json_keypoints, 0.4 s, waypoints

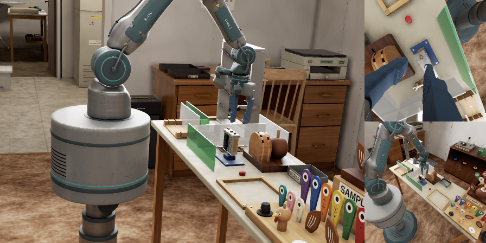R 479 -178 172, -2 3 -100, -40 92 4, 36. Base. Camera -861 -1468 658, 62 74 -26, 78 -63 7
{"arm": {"points": [481.5, -181.7, 292.4, 490.5, -203.7, 171.4, 467.9, -152.1, 173.5]}, "base": [0.0, 0.0, 0.000]}

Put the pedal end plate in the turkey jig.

{"arm": {"points": [478.9, -168.5, 285.8, 493.0, -178.0, 163.7, 444.6, -149.4, 168.9]}, "base": [0.0, -0.1, 0.000]}
